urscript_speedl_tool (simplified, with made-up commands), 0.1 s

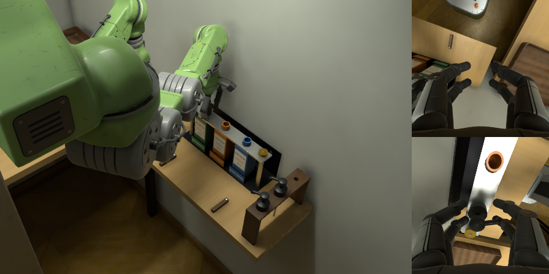R 44 926 1050, 0 100 0, -47 0 -88, 46, tips 19 -31 147, 18 31 146, -18 31 146, -18 -31 147. L -171 861 1074, 0 100 0, -88 0 48, 36, tips 19 26 146, 18 -25 147, -18 -25 147, -18 25 146. Base. Camera 1089, 3 71 71, 100 -5 0

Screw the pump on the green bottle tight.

right: speedl(in_tool([-0.006, -0.013, 0.011, -0.01, 0.00, -0.19]), a=5)
right: rq_move(161)
right: set_thumb([0.000, 0.000, 0.000])
right: set_index([0.000, 0.000, 0.000])
right: set_middle([0.000, 0.000, 0.000])
right: set_ring([0.000, 0.000, 0.000])
left: speedl(in_tool([0.000, 0.000, 0.000, 0.00, 0.00, 0.00]), a=5)
left: rq_move(183)
left: set_thumb([0.000, 0.000, 0.000])
left: set_index([0.000, 0.000, 0.000])
left: set_middle([0.000, 0.000, 0.000])
left: set_ring([0.000, 0.000, 0.000])
set_base([0.000, 0.000, 0.00])
